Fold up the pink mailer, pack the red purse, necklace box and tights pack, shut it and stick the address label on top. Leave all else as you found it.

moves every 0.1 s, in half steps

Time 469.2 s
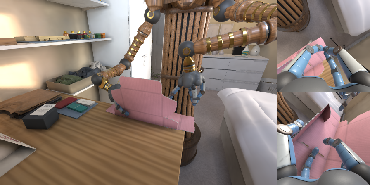C525 R494599429581551473463509407173t500398678i510500679m499590678r461500674e473561546 L581583405526596496595474484128t500509679i513499681m499362661r487499681e660484386

Rt500480493m512492503r483504504 L556506408502524507500
Rt500495499m507489502r483504504 L550510406502522507500
Rt500515507m502488501 L543518408501520508500
L523532409502510510500
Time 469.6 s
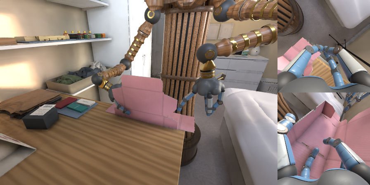C525 R495599429581551472463509408185t500383674i510500679m506587681r460501675e473561547 L592585385520598494592479467128t500509679i513499681m500362661r487499681e675479389

Rt500523506m492501498r485499503 L502544412501500511500e512526508
Rt500525504m488506496r484497503 L483552419501496511500e490534502
Rt500524502m488506496r483496504 L469552431501496511500e474540499
Rt500517501m490503496r483496504 L445546466501496508500e450542494
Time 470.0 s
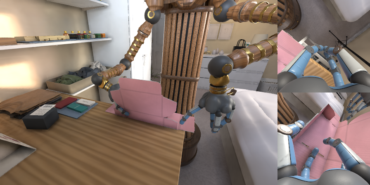C525 R495599429581552473463509407167t500407679i510500679m496593677r459501675e473561546 L589596367512599497594487468128t500509679i513499681m500362661r487499681e674486390

Rt500508501m496496499 L428536498e438536492
Rt500498501m503489502r483495503 L447520510e453522494
L479506506
Rt500495499m509493503r487500501
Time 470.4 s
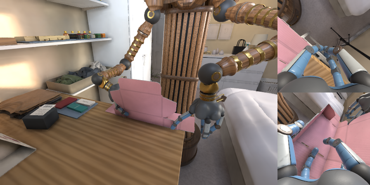C525 R495599429581552472463508407168t500404679i510500679m494591677r459499676e473561546 L579601366511599497594489469128t500509679i513499681m500362661r487499681e665490389

Rt500492499m512494504r486502502
Rt500490499m512494504r485503503
Rt500493499m512492503r483504504
Rt500498500m507488502r483504504
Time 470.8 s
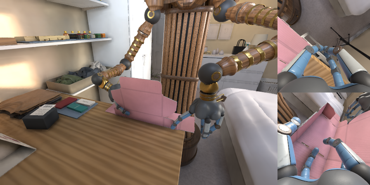C525 R495599429581551472463509408179t500392677i510500679m505590680r460500674e473561547 L579601366511599496594489469128t500509679i513499681m500362661r487499681e666490389

Rt500506502m502487501
hold
hold
hold
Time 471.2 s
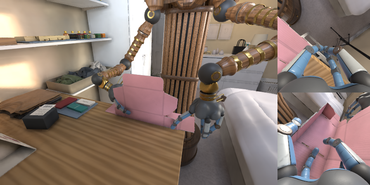C525 R495599429581551472463509408170t500396679i510500679m506585681r460501675e473561547 L579601366510599496594489469128t500509679i513499681m500362661r487499681e666490389

hold
L511498533500496500500
L523498565500488500500
L525498575500478500500e533508510
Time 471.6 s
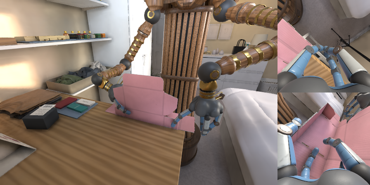C525 R495599429581551473463509408169t500396679i510500679m506585681r460501675e473561547 L580601371511599497595489471128t500509679i513499681m500362661r487499681e669491390

L521496568500470500500e526510509
L513494564501466498500m501497498e516514509
L509492566501466496500m501496497e508516507
L503488566501468493500m502495497e493514502
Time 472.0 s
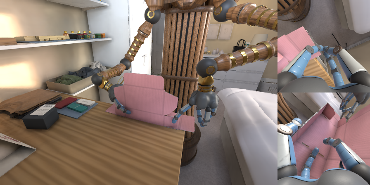C525 R495599429581551473463509408168t500396679i510500679m506583681r460501675e473561546 L585600386511599499599488494129t500509679i513499681m499361661r487499681e674494392

L496484565502468489500m503495497e477512496
L489480565505470485500
L483478565504472483500m502500500
L475472566504474480500m501503502
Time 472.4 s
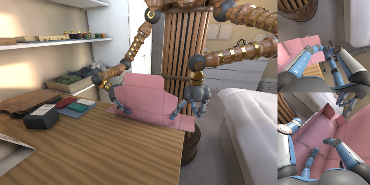C525 R495599429581551473463509407167t500396679i510500679m506583681r460501675e473561546 L584596402521598504595478521133t500509679i513499681m501357659r487499681e668496391

L466470563506478478500
L453474554507488482500m499503501e410506488
L443484541505498488500m499503501
L439502524502502501500m499504501
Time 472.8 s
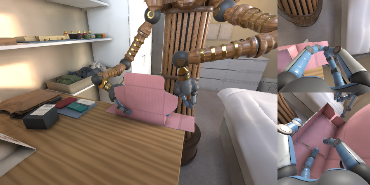C525 R495599429581551473463509407167t500396679i510500679m506583681r460501675e473561546 L575591413533594510589466530128t500509679i513499681m499362662r487499681e651498388

L440520509497502513500m500501500
L441528489494502519500m501496498
L447526475493502520500m502495497
L470516479495500515500m502495497
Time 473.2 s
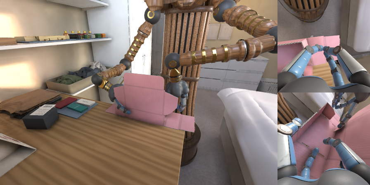C525 R495599429581551473463509407168t500396679i510500679m506583681r460501675e473561546 L561596412523597507592476530127t500509679i513499681m500363662r487499681e645503390

L492504493m501494496
Lm499494496
Lm497494496
L504494501500500500500m495494496
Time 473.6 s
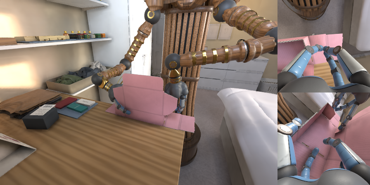C525 R495599429581551472463509408169t500396679i510500679m506585681r460501675e473561547 L560597411520598507593479530129t500509679i513499681m502362662r487499681e645503390

L521470513502500494500m494494496e501478493
L540442524503500487500m494495496
L547432519m497500499
L550438509501504498500m502504502
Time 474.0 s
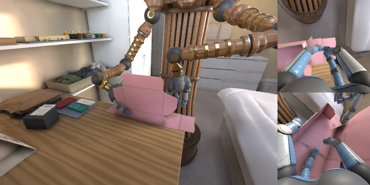C525 R495599429581551472463509408169t500396679i510500679m506585681r460501675e473561547 L567587414526596508592473529133t500509679i513499681m495357659r487499681e648497388

L572470499501510508500m505505503
L593506493500514516500m504501501e620488517
L604526492498516517500m502499499e637492528
L606530491497518519500e643494542
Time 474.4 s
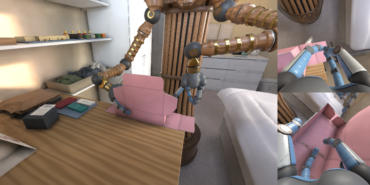C525 R495599429581551472463509408169t500396679i510500679m506585681r460501675e473561547 L584586413517598505596483520129t500509679i513499681m500361661r487499681e672494391

L604530492499518520500m500499499e646492555
L603530491499518520500e644486566
L603532491496520520500m500498499e639482578
L600534491496518520500e635480588
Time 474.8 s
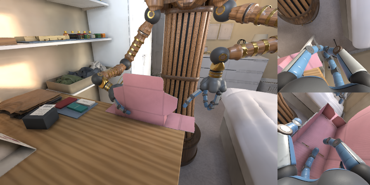C525 R495599429581551472463509408169t500396679i510500679m506585681r460501675e473561547 L604592411503600502600496508129t500509679i513499681m500361661r487499681e704491405

L588544499497514521500e617492594
L570558508498510524500
L547574522498504527500
L528588532499498528500
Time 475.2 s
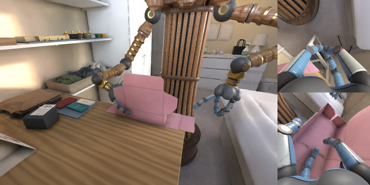C525 R495599429581551472463509408169t500396679i510500679m506585681r460501675e473561546 L621606412483599500599517498130t500509679i513499681m500360660r487499681e727493426

L515596534501496527500
L509598529500496524500
L498594514500498516500
L485586495499498507500
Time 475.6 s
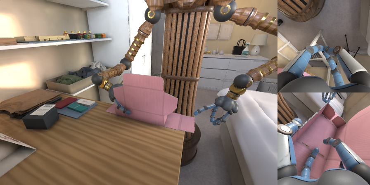C525 R495599429581552472463509408169t500396679i510500679m506585681r459502675e473561546 L623627417467594500594533500130t500509679i513499681m500360660r487499681e732506441

L466556466
L451518447
L460472463
L481438491
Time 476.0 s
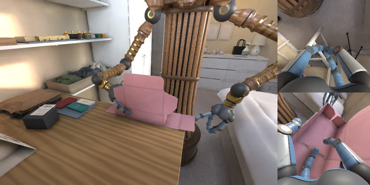C525 R495599429581552472463509408168t500396679i510500679m506584681r460500675e473561546 L615632409466594500594534500130t500510679i513499681m500360661r487499681e724512434

L492422503498500499500
L489420506500500497500m501501500
L480420511501498496500
L471420515501496493500m501500500
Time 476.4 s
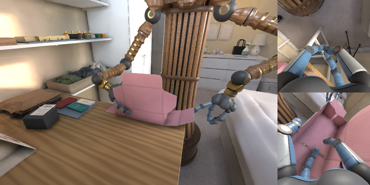C525 R495599429581551472463509408168t500396679i510500679m506584681r460501675e473561546 L612615410468595500595532501128t500510679i513499681m500362662r487499681e727504432

L463420521500492487500m500498499
L455422527500490487500m499496497
L447430531500488487500m498495496
L442436534502486486500m498494496
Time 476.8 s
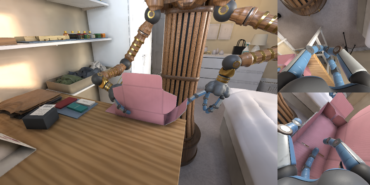C525 R495599429581551472463509408168t500396679i510500679m506584681r460501675e473561546 L604598415477597498597523508129t500510679i513499681m500361661r487499681e720503424

L436442537502486486500
L432450542502486486500m501496497
L427460545502486486500m503499499e391530430
L430470545503488487500m504502501
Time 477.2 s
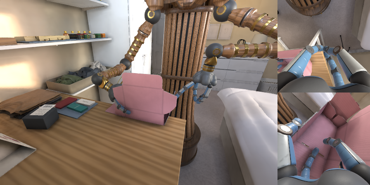C525 R495599429581551472463509408168t500396679i510500679m506584681r460501675e473561546 L590587424487599497597513519132t500510679i513499681m499358659r487499681e701509410

L455484530502494491500m504505503
Lm503505503
Lm501504502
L502500501m498501500
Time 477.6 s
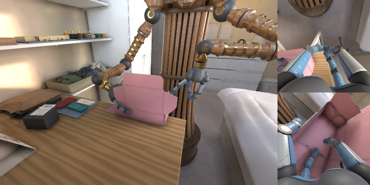C525 R495599429581552472463509408168t500397679i510500679m506583681r459501675e473561547 L585585428491600498597509522127t500510679i513499681m502363662r487499681e692511406

Lm496498499
Lm495495497
L514506493500502503500t500518500i518501499m497564523r482501499
L549520474499508507500t500522500i523501498m502628505r477501498
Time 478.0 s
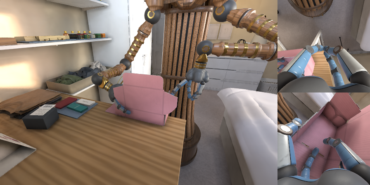C525 R495599429581552472463509408168t500397679i510500679m506583681r460501675e473561547 L586586427491600498597510522120t500513679i516500680m497375670r484500680e694511407

L578530456500510513500t500528501i526500499m504616493r474500499
L580532450500510516500t500523500i522500500m503549488r478500500
L562528453504506517500t500521499i520500500m500483502r480500500
L529522454511500520500t500514499i514500500m499466510r486500500
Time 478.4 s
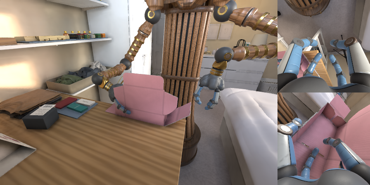C525 R495599429581552472463509408168t500397679i510500679m506584681r459502675e473561547 L600592417480598500597520515054t500547679i545500679m501473672r455500679e716505420

L502516454517494526500m499474506
L488512455522490527500m500487502
L483510456522490527500
L480510456522488527500r499500500
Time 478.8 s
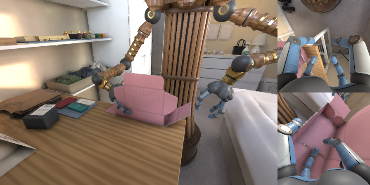C525 R495599429581552472463509408168t500397679i510500679m506584681r459501675e473561546 L598595407462592513591534525087t500554679i553500679m500447678r447500679e722507428

L480510456523488528500
L480512456522488530500
L478512458520488528500
L478512458522488527500
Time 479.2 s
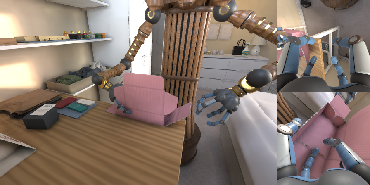C525 R495599429581552472463509408167t500397679i510500679m506583681r459501675e473561547 L593598398442578523579547539088t500554679i553500679m500447679r446500679e721517433

L483510464519490524500e477548514
L492506482509494513500e486526507
hold
hold
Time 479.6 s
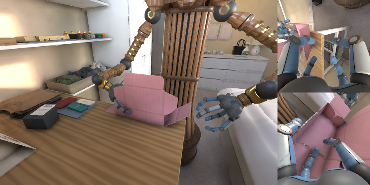C525 R495599429581552472463509408167t500397679i510500679m506583681r459501675e473561547 L591599393433569527572551547088t500554679i553500679m500447679r446500679e718523435

L473502513
L446504522
L438494526502500504500
L444482523504500511500
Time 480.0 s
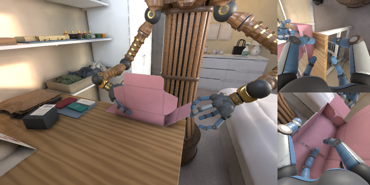C525 R495599429581552472463509408167t500397679i510500679m506583681r459501675e473561546 L582599396432568528571551548088t500554679i553500679m500447679r446500679e714526433

L446472522505500515500e480524501
L449468522507500519500e480526504
L448470524507500519500e478532510
L445474524507500517500
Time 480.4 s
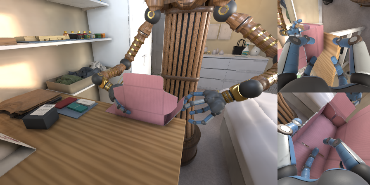C525 R495599429581552472463509408167t500397679i510500679m506583681r459501675e473561546 L570592401424558531564557550088t500554679i553500679m500447679r446500679e710532434

L441476526504500511500
L439480524
L438484526500500503500e470506477
L438488526
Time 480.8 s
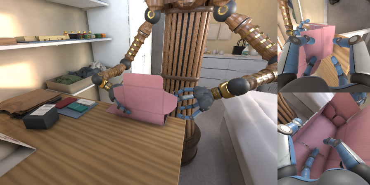C525 R495599429581552472463509408167t500397679i510500679m506583681r459501675e473561546 L557588406422553532562560551088t500554679i553500679m500447678r446500679e703535432

L442496524m501499501
L448504524498500499500
L459508520496500489500m501498501
L470508516491500479500m501497501
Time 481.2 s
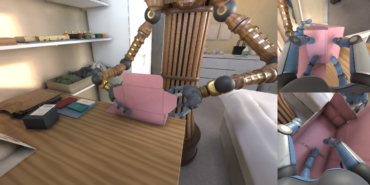C525 R495599429581551472463509408167t500397679i510500679m506583681r459501675e473561546 L546588411423556532563558551087t500554679i553500679m499448679r446500679e696535426

L478508513488500471500
L484506510486500467500m501497501e459438422
L485506508486500467500m501497501e448438423
L485508508488502465500
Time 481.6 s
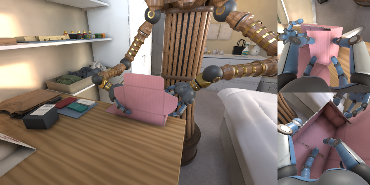C525 R495599429581552472463509408167t500397679i510500679m506583681r459501675e473561546 L543590412438574525575547546088t500554679i553500679m500446679r445501679e689523411

L486514507486502464500r501499500
L488516505486500467500
L492510503491500479500r502498500
Lm500499500
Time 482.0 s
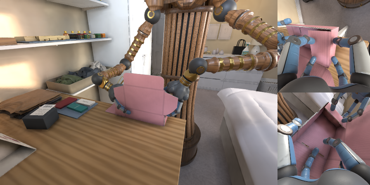C525 R495599429581552472463509408167t500397679i510500679m506583681r459501675e473561547 L541593413455588518584534543090t500554679i553500679m501445680r445501679e676516401

Lt500499500
Li501500500
L500502500498500499500t500501500i498500500m499504499r501499500
L499508502495500490500t500501500i492500500m499510499r500499500
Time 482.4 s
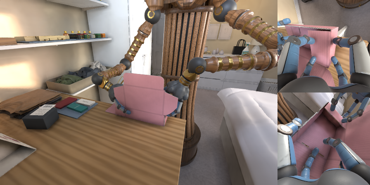C525 R495599429581552472463509408167t500397679i510500679m506583681r459501675e473561547 L541594413456588518584533543090t500554679i554500679m501445679r446501679e675516401

L497514503493500481500i489500500m499513499
L496516502491500477500i488500500m500512500
L496516502491500477500i488500500m500512500
L499516502490500478500t500494499i494500498m500506498r509500498
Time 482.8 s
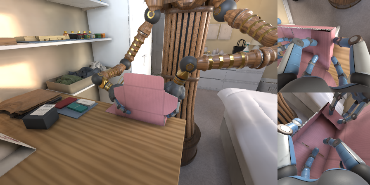C525 R495599429581552472463509408167t500397679i510500679m506583681r459501675e473561547 L541597413470595512588523541078t500555679i542500679m500458679r446500679e664512396

L502514501491500479500t500480495i478500490m500522490r527500492e446480480
L502514501493500481500t500470489i465500481m500535481r541500483e449480482
L502512501493500483500t500478491i472501485m499528485r533499486
L498508506495500488500t500486494i485501492m499515492r524497489
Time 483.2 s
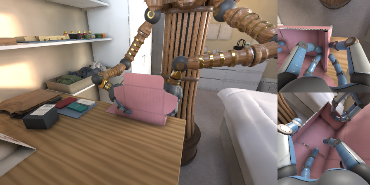C525 R495599429581552473463509408167t500397679i510500679m506583681r459501675e473561547 L542600412482598507591513540034t500535673i518498668m502482668r467503673e654509393

L495506506495502488500i495501499m498504499r516496493
L496506505495502488500t500493497i495502498r516495492
L497508503495500488500t500492497m498505498r516495492
L500510503496500489500t500491496i493502496m498506497r517495491
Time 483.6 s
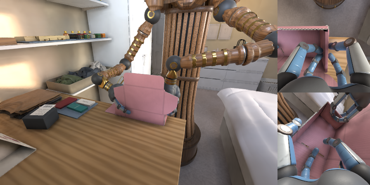C525 R494599429581552473463509407167t500397679i510500679m506583681r459501675e473560546 L542601412493600502592505540026t500532672i514498666m502486666r472505671e646507391

L500510503496500489500m498507496r518495491
L500512503497500492500i492503496
L502514501500500494500
L503520503500500497500
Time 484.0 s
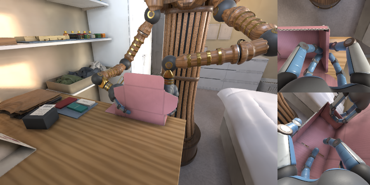C525 R494599429581552473463509407167t500397679i510500679m506583681r459502675e473560546 L542601412499600500592501539026t500531672i514497666m503486666r473505671e641505391

L503528503
L504536501
L506542502r516494492
L506540502501500498500r515494493e493514505
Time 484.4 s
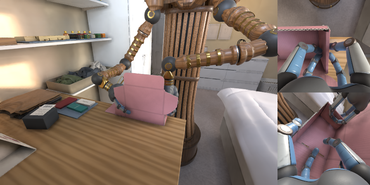C525 R494599429581552473463509407167t500397679i510500679m506583681r459502675e473560546 L542603412499600500592501539026t500530671i516495666m505484666r475507669e641506391

hold
hold
L505532504i490506495r512492494
L505530504
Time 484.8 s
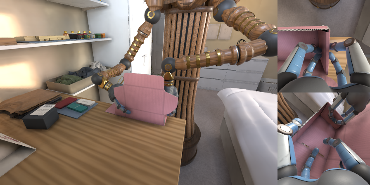C525 R494599429581552473463509407167t500397679i510500679m506583681r459502675e473561546 L542604412500600500592500539027t500530671i516494667m506484666r477508669e640506391

hold
L507528504
hold
L509528502
Lm494511495
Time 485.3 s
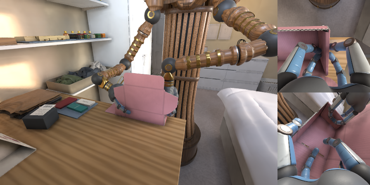C525 R494599429581552473463509407167t500397679i510500679m506583681r459502675e473561546 L542604412499600500592501539027t500530671i517493667m506483667r477508668e641506391

L510528501
L511528502
L513528500
hold
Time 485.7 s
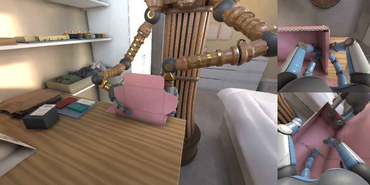C525 R494599429581552473463509407167t500397679i510500679m506583681r459502675e473561546 L543604412499600500592501539027t500529671i517493667m506483666r477508668e641506391

L513530500
L514530499
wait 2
L514528499
hold
